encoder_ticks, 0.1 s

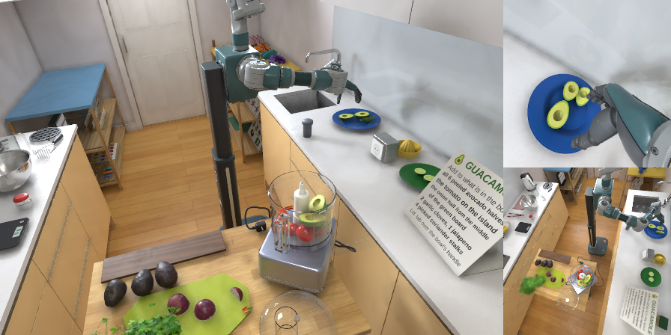R joints 80 16 -94 81 45 -77 86, 646 24 140, -1 0 -100, 97 -24 -1, 87, tips 14 -4 124, 21 98 125, 4 98 125, -12 99 122, -27 95 107. Torso joints 850. Base. Camera -342 -1436 886, 22 80 -56, 95 -31 -7
2963,2235,982,2965,2558,1168,3025,87,14,-4,124,21,98,125,4,98,125,-12,99,122,-27,95,107,850,0,0,2048

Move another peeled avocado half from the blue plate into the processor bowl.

2944,2185,975,2877,2548,1230,2980,87,14,-4,124,21,98,125,4,98,125,-12,98,122,-28,99,105,850,0,0,2048
